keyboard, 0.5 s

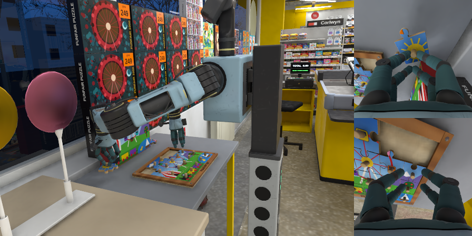R -8 452 1247, 12 99 -2, 14 0 99, 32, tips 19 -24 131, 19 24 131, -19 24 131, -19 -24 131. L -311 444 1043, 4 99 14, -95 -1 32, 7, tips 18 13 131, 19 -10 131, -19 -7 131, -19 5 131. Base. Camera 518, -1 25 97, 100 5 0

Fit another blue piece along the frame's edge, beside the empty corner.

R> a23 f1 w129 q8 j2 L> d74 r1 w5 q32 x7 thumb 0 -1 0 index 0 1 -1 middle 0 1 -1 ring 0 -2 0
